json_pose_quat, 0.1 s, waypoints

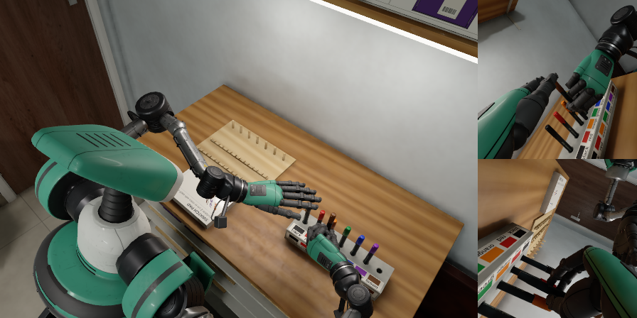R 508 -338 141, 89 35 -28, -37 93 0, 8, tips 15 35 124, 25 58 126, 5 57 124, -10 43 56, -22 41 51. L 437 -237 181, 33 -34 -88, -61 64 -48, 30, tips 55 -104 74, 26 -144 97, 5 -154 102, -18 -145 97, -40 -123 85. Base. Camera -3 -497 970, 48 46 -75, 71 -71 2
{"right": {"position": [0.508, -0.338, 0.141], "rotation": [0.589, -0.151, 0.786, 0.112], "gripper": 0.008, "thumb": [0.015, 0.035, 0.124], "index": [0.025, 0.058, 0.126], "middle": [0.005, 0.057, 0.124], "ring": [-0.010, 0.043, 0.056], "little": [-0.022, 0.041, 0.051]}, "left": {"position": [0.437, -0.237, 0.181], "rotation": [0.095, -0.361, 0.900, -0.227], "gripper": 0.030, "thumb": [0.055, -0.104, 0.074], "index": [0.026, -0.144, 0.097], "middle": [0.005, -0.154, 0.102], "ring": [-0.018, -0.145, 0.097], "little": [-0.040, -0.123, 0.085]}, "base": [0.000, 0.000, 0.000]}

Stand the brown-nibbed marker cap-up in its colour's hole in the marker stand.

{"right": {"position": [0.501, -0.404, 0.144], "rotation": [0.589, -0.141, 0.790, 0.100], "gripper": 0.000, "thumb": [0.016, 0.050, 0.119], "index": [0.024, 0.052, 0.124], "middle": [0.005, 0.050, 0.121]}, "left": {"position": [0.429, -0.232, 0.184], "rotation": [0.093, -0.356, 0.903, -0.224], "gripper": 0.029, "thumb": [0.056, -0.104, 0.075], "index": [0.026, -0.143, 0.097]}}
